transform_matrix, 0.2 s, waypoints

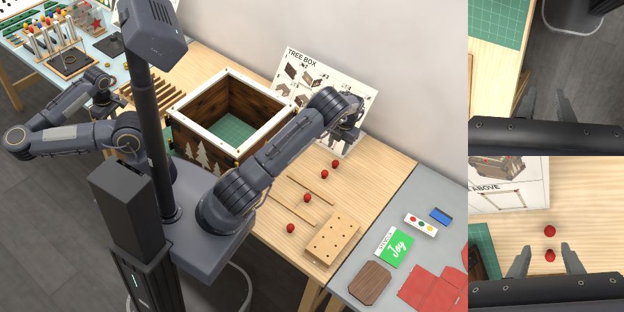R 573 -316 114, 0 1 -100, -12 -99 -1, 49. L 153 425 163, 0 0 -100, -100 -8 0, 30. Base. Camera -523 -569 1313, 54 35 -77, 56 -83 1
right matrix: 0.992 -0.123 -0.004 0.573 -0.123 -0.992 0.006 -0.316 -0.005 -0.005 -1.000 0.114; gripper: 0.049
left matrix: 0.080 -0.997 0.000 0.153 -0.997 -0.080 -0.002 0.425 0.002 0.000 -1.000 0.163; gripper: 0.030
base: 0.000 0.000 0.000

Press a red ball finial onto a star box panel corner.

right matrix: 0.992 -0.123 0.001 0.577 -0.123 -0.992 0.002 -0.326 0.001 -0.002 -1.000 0.083
